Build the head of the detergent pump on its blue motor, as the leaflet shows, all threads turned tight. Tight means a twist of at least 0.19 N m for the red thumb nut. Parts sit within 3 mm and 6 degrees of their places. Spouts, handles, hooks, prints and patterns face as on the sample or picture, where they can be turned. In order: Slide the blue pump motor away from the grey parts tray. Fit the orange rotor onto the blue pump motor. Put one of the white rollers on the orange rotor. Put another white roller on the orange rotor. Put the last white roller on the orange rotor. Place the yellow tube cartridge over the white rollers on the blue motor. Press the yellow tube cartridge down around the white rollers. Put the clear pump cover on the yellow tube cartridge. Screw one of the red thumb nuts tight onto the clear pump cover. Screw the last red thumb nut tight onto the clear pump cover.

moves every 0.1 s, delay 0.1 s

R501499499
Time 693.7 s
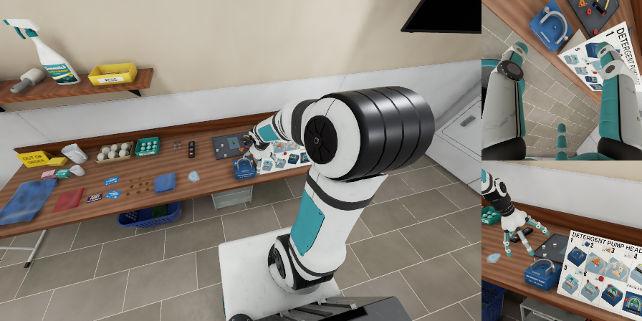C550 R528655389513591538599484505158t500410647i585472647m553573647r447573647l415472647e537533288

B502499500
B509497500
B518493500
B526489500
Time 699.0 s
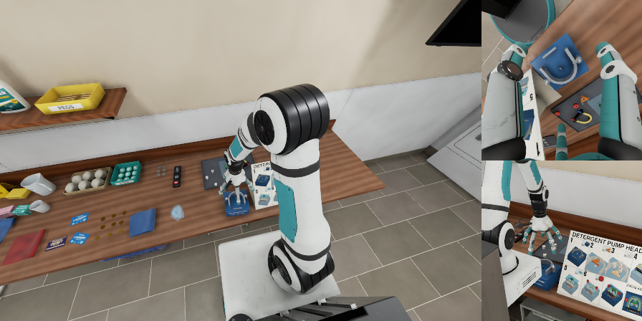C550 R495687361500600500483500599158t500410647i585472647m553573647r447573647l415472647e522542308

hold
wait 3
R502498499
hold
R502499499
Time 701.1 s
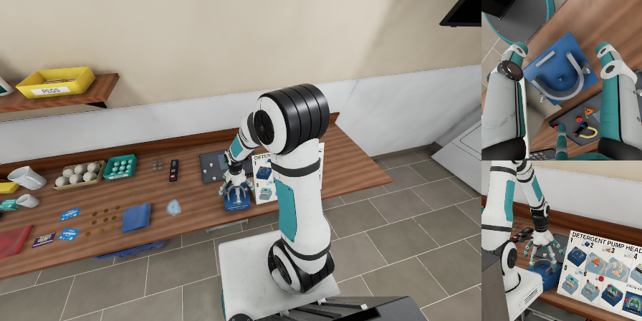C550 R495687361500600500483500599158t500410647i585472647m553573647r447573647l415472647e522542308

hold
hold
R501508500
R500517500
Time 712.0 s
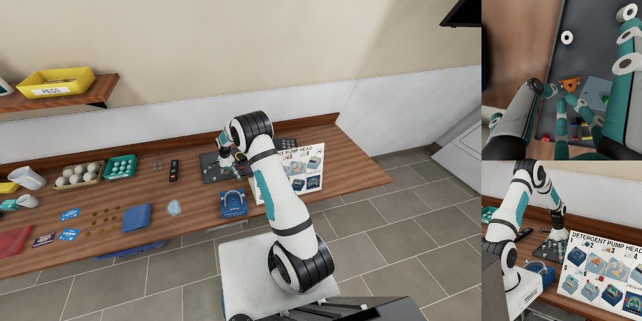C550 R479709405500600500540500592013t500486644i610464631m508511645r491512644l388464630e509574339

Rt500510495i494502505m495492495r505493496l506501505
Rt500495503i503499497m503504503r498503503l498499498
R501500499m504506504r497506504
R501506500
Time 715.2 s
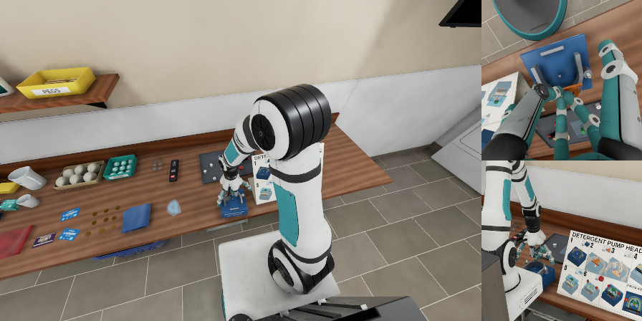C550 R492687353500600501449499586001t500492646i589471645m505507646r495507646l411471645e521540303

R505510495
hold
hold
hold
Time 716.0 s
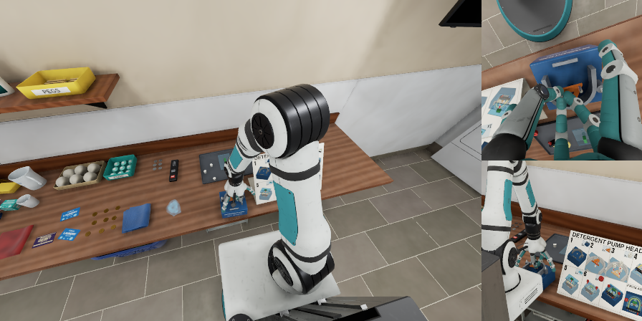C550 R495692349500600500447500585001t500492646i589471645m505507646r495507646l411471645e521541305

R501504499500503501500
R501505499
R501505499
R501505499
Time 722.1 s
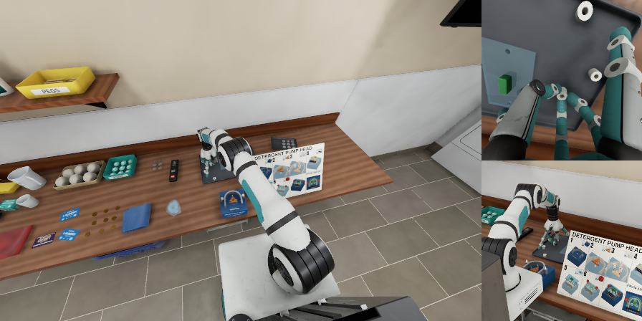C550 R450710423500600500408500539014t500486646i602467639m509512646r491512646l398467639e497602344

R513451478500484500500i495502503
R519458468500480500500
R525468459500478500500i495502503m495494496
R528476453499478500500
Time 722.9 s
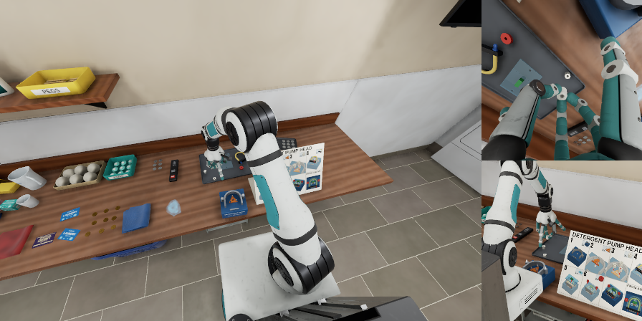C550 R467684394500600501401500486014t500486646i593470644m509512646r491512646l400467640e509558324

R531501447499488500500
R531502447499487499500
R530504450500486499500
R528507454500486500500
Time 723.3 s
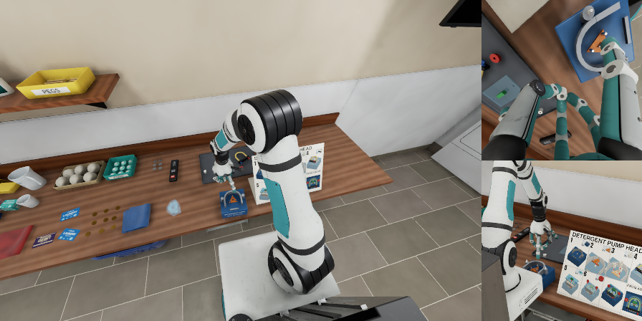C550 R480685371500600500406500466014t500486646i592470644m509512646r491512646l400467640e516546312

R521510465499488500500
R513511478499491500500
R506507490
hold
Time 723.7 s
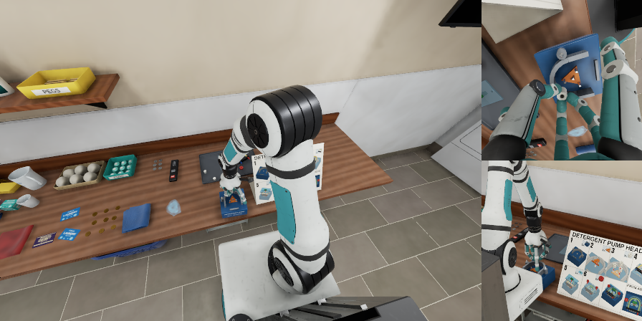C550 R489689357500600501413500450014t500486646i592470644m509512646r491512646l400467640e519542307

hold
R502505499
R502510498
R502510499
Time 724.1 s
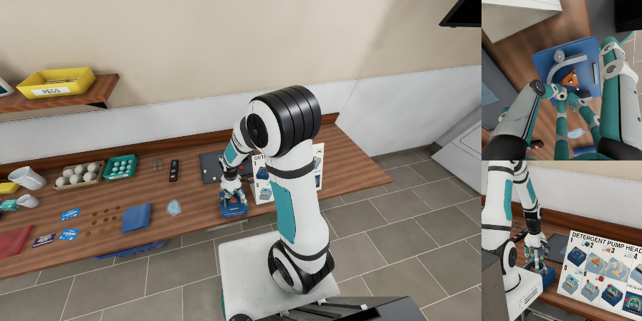C550 R490690356500600500414500450014t500486646i592470644m509512646r491512646l400467640e519543308

R501507499
R501505499
R501505500
R501503500
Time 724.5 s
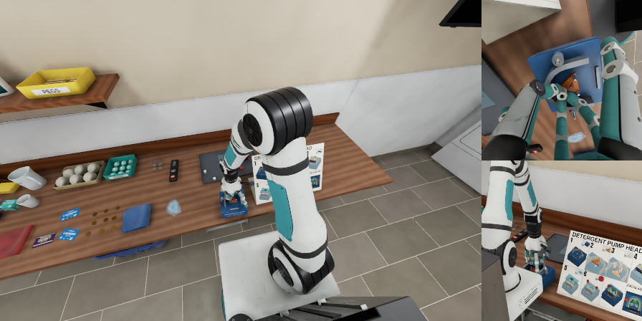C550 R490694355500600500414500450014t500486646i592470644m509512646r491512646l400467640e517544310

hold
hold
Rt500505498i499500500m496495497r504496497
Rt500502499m499498499r501498499
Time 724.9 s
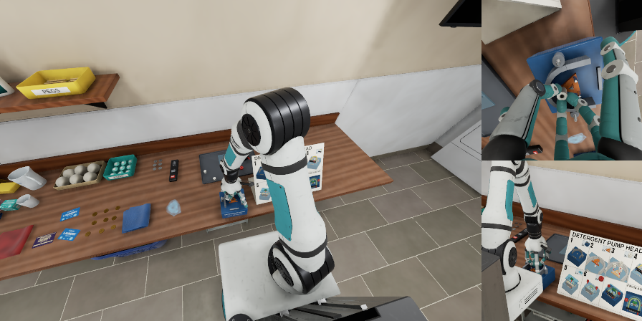C550 R490695356500600500414500450014t500486646i592470644m509512646r491512646l400467640e517545311

Rt500500499i501500500m500501500r500501500
Rt500500499i501500500m500501500r499501500
Rt500499500m500501500
Rt500499500m501501500r499501500
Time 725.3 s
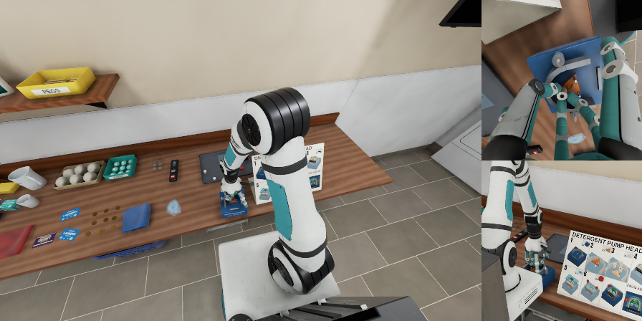C550 R490695355500600500414500450017t500485646i593470644m510514646r490513646l400467640e517545311

Rt500497500m502502500r499502500
Rt500498500r499502500
Rt500498500i508497495m501501500l495498496
Rt500498500i511496493l491497493
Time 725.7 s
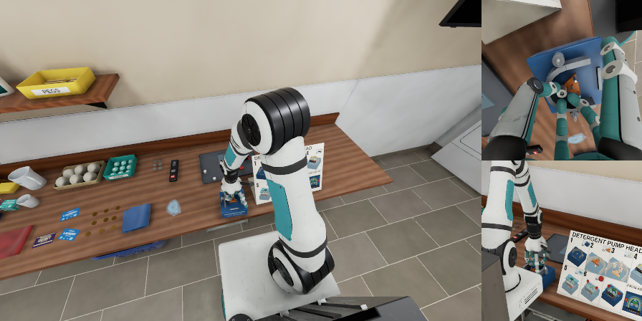C550 R490695355500600500414500450021t500482646i593470644m511515646r489515646l400467640e517545311

R501497499t500497500i511496492m501501500r499502500
R501489499500501500500i510497493m501502500l496499496
R499481502500505500500i509497492r499502500l496499496
R488480514500518500500i508498493l495498495
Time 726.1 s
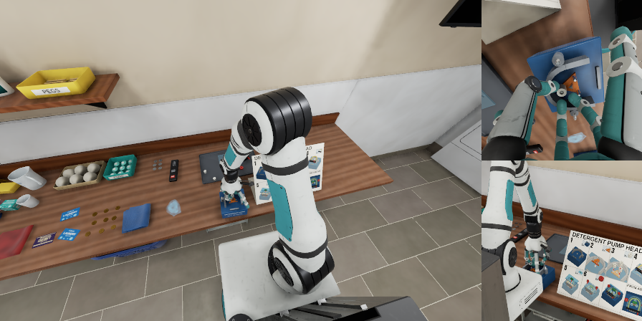C550 R490694355500600500413500450025t500479646i605466636m512516646r488516646l393465634e517544309

R476485527500531500500
R467491538500536500500i503499498l497499497
R463494543500534500500
R462496545500531500500l499500499
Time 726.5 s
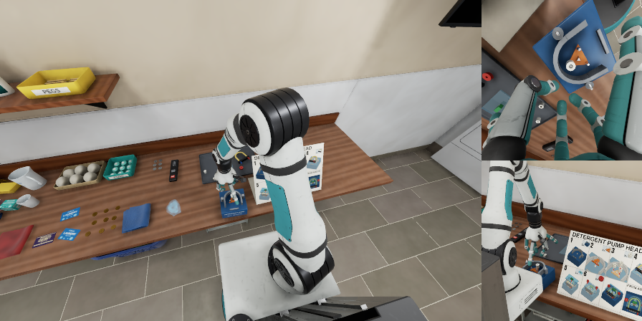C550 R480687366500600500401500487027t500479646i612464629m512517646r488517646l388463630e515546311

R462498545501530500500
R462500544501533501500
R463502542501537501500
R466506539501540501500
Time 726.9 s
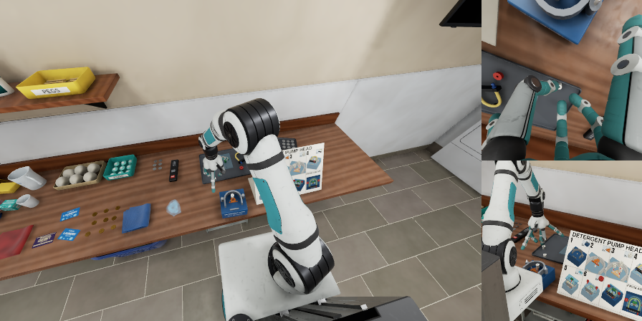C550 R463687385501600500406501534027t500479646i613464629m512517646r488517646l388463629e506557322

R469510536501541501500
R473516532501540501500
R476522528501540501500
R480531522501539501500
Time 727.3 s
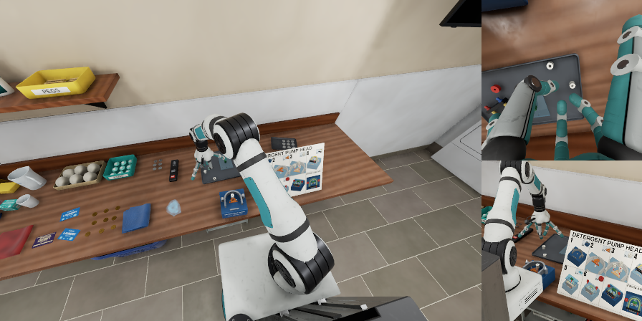C550 R449691401501600500442501581027t500479646i613464629m512517646r488517646l388463629e498573331

R485536517501534501500
R492533509501523500500
R498525503501512500500
R501512500501504501500
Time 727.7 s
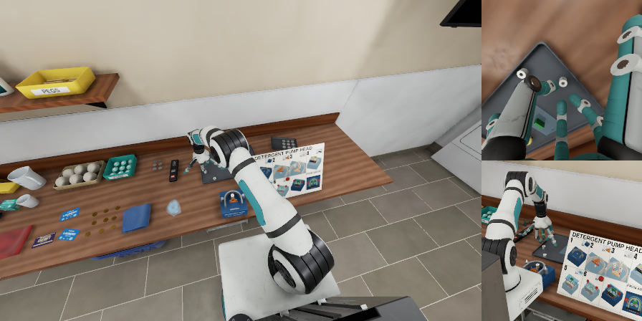C550 R442706409501600500486501599027t500479646i613464629m512517646r488517646l388463629e493591337

R502503499500501501500
hold
hold
R500507500
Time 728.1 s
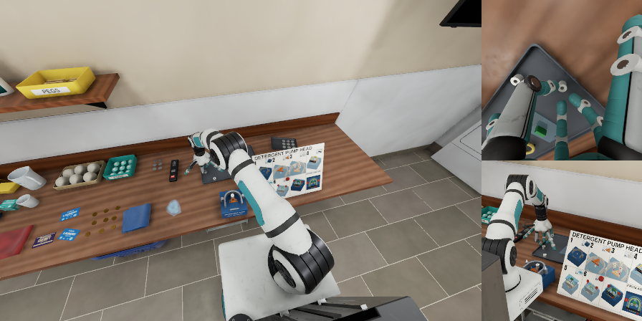C550 R442710409500600500490500600027t500479646i613464629m512517646r488517646l388463629e492593338

R500514501m499499500r501499500
R501514500t500504500m498496500r502496500
R501509499
R501503499t500504500m497496500r503496500
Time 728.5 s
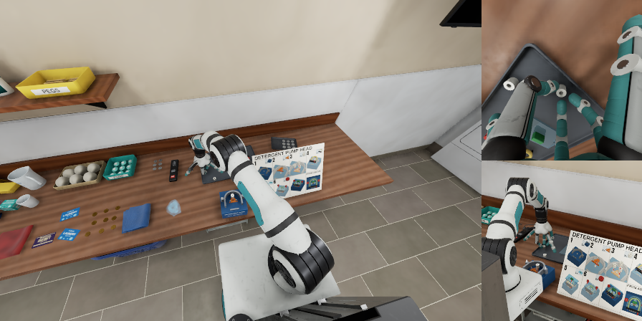C550 R442714409500600500490501600025t500480646i613464629m512516647r488516646l388463629e492597339

Rt500504500m497496500r503496500
Rt500504500
Rt500501499m499499499r501499499
Rt500504497i498501502m497497497r503497497l502501502
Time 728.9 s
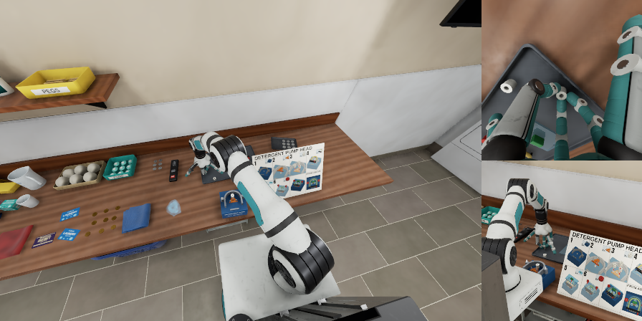C550 R442715410500600500490500600016t500484647i613464629m509513647r491513647l388463629e492598340

Rt500507495i494502505m496494495r504494495l504501504
R501497499l506502505
R501488499i494502505m496495497r504495497l506502505
R502476499i494502505l506502505
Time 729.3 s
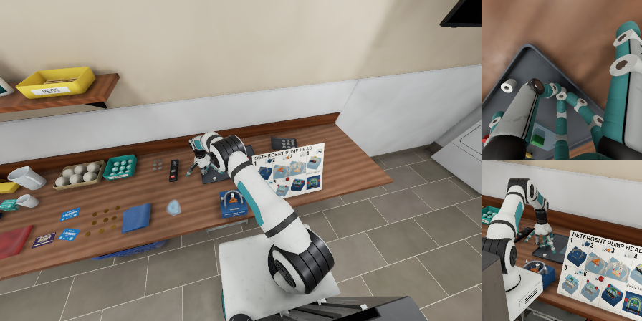C550 R442715409500600500490500600014t500485645i607465634m509512645r491512645l392465633e492597339

R504461495501503500500i494502505l506502505
R508452489500505500500i494502504l506502504
R515450479500508500500i494502504l506502504
R523457470500510500500i495501503l506502504
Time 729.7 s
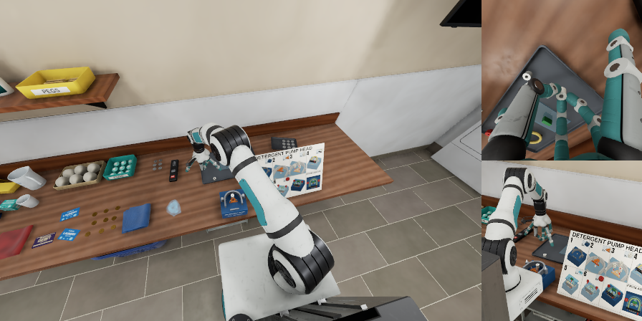C550 R444698406500600500495500600014t500485645i600468639m509512646r491512646l400467639e494585336

R529467462500510500500i494502503l507502504
R533477456499510500500l507502504
R535486453499510500500t500506497i496501502
R535492452499509500500i495501502l504502502
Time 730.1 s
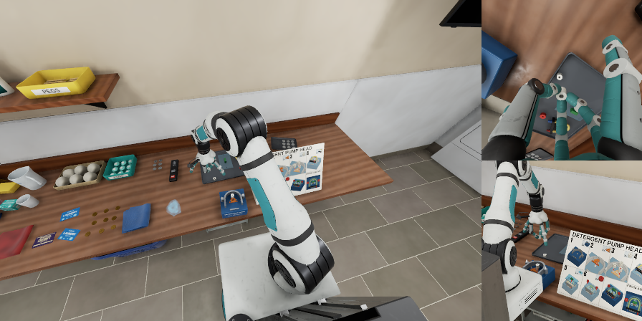C550 R456685390500600501511499599014t500485645i594470643m508512646r491512646l407470643e502562325

R535496452499507500500
R536499452500506499500
R536501452500506499500
R535502452499506500500
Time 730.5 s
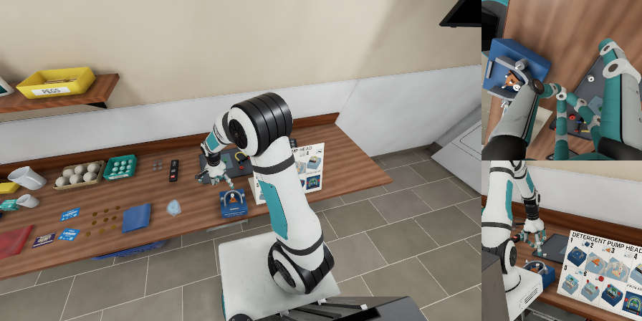C550 R471685369500600501522499598014t500485645i589471645m508512646r491512646l410471645e511549313

R534504454499506500500
R531507458499506500500
R523510469499505500500
R514511482500504500500
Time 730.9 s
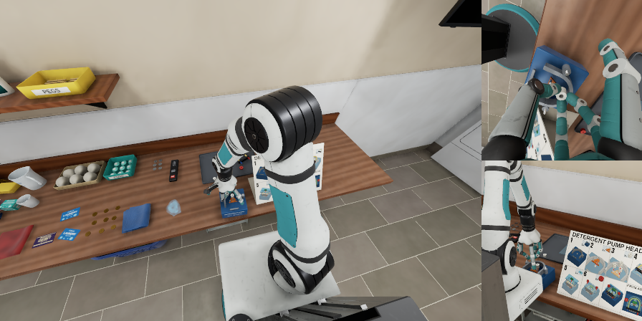C550 R485687351500600500530500595014t500485645i589471645m508512646r491512646l410471645e518541304

R507507492
hold
hold
hold
R501505499
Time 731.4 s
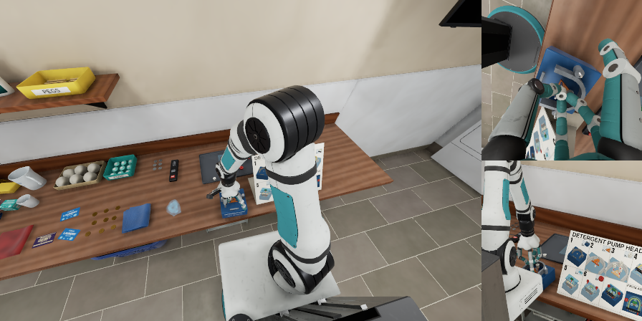C550 R487690348500600500533500595014t500485645i589471645m508512646r491512646l410471645e518541303

R501510499
R501509499
R501506499
R501505499500500500500
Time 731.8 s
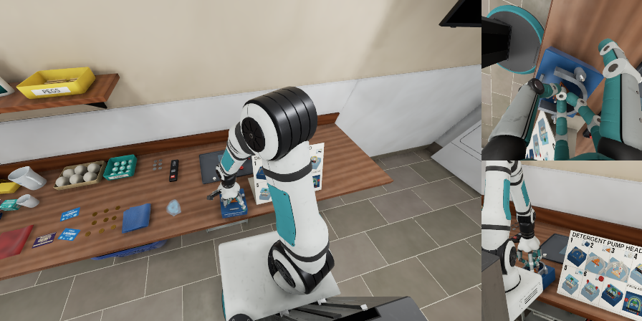C550 R487693348500600500533500595014t500485645i589471645m508512646r491512646l410471645e517542305

R501506500
R501506500
R501506499
R501504499
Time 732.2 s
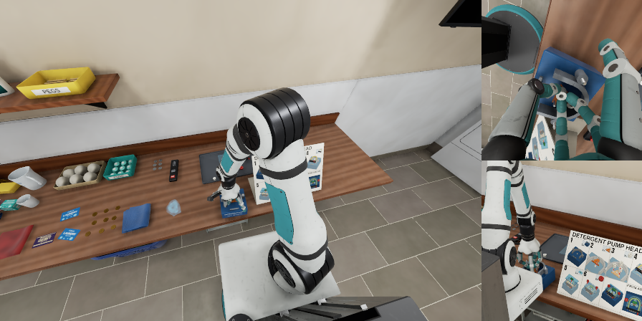C550 R487696348500600500533500595014t500485645i589471645m508512646r491512646l410471645e515544308

R501501499500500500500
hold
Rt500507497m497495497r502495498l501500500
R501499499
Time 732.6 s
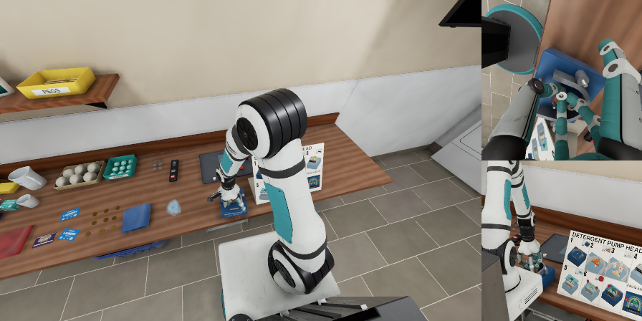C550 R487697348500600500533500594013t500485645i589471645m509512646r492511645l410471645e514544308

hold
hold
hold
Rt500506497r503496498
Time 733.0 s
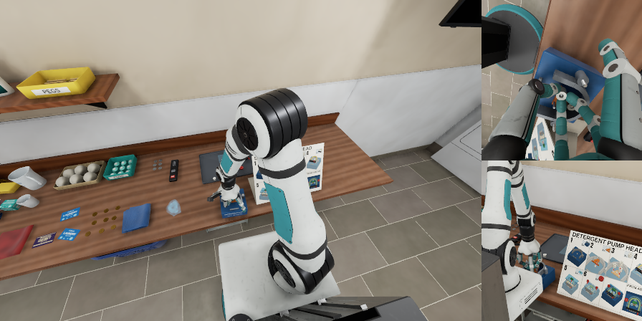C550 R487697348500600500533500595014t500485646i589471645m509511646r491511646l411471645e515544308

Rt500502499m499498499r501498499
Rt500499500m500501500r499500500
Rr499501500
Rm500501500
Rt500499499m501501499r499501500
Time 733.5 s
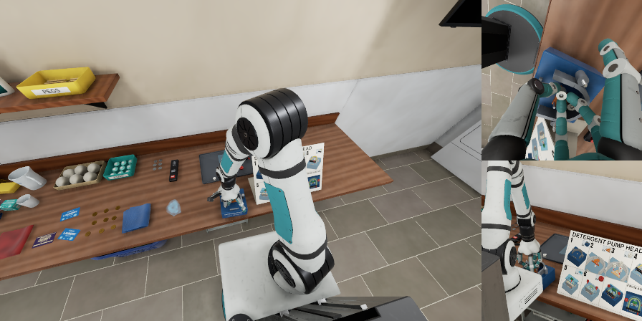C550 R487697348500600500533500595016t500483646i589471645m509513646r491512646l411471645e515544308

Rt500498500i502500499m502502500r498503501l498499499
Rt500498500
R501499500t500499500r497504501
R501492500t500498500m501502500r496505501
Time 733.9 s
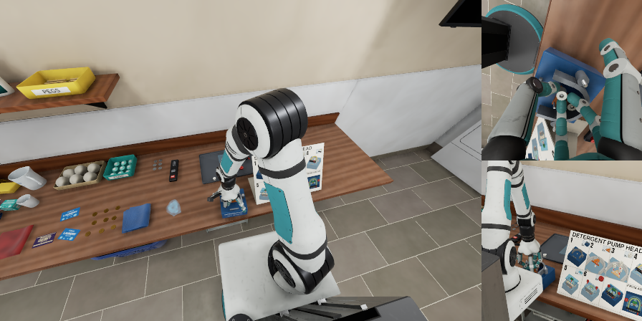C550 R487697348500600500533500595019t500482646i590471644m511514646r490512645l410471644e515544308

R501484500500498500500t500499500r496505501
R496481507500487500500t500499500i506498497r498502500l494498497
R489484519500475500500t500499500i511496494m501501500r500501500l486496492
R482489532500468500500t500499501i513496492m501501501l484495490
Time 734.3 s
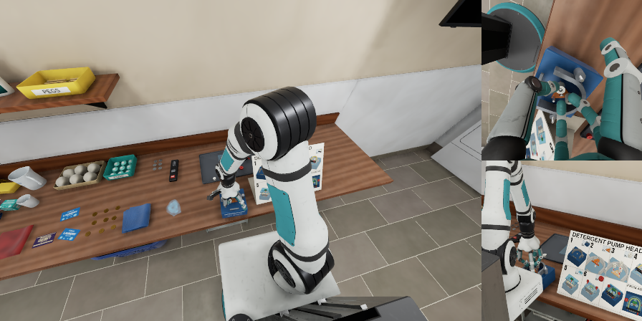C550 R486692349500600500525500597025t500480646i592470643m512516646r487517646l408470643e517542305

R477493541500465500500t500499501i512496492l486495490
R474496546500466500500i510497492r500500501l491497493
R474498546500468500500i508497494l495498495
R477500542500467500500l497499497
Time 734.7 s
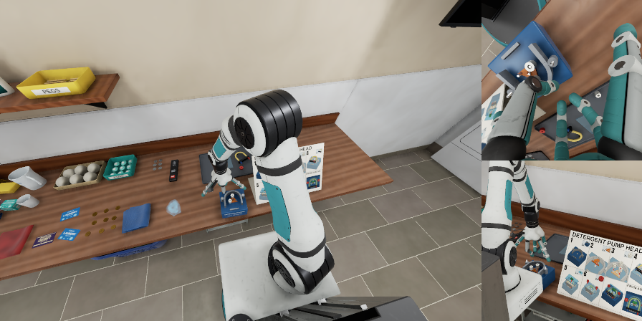C550 R476688366500600500476500597027t500479647i607465634m513517647r487517646l390464632e513547312

R479502537500465500500i503499497
R481506533501463501500
R483510529501463501500
R486515526501463500500
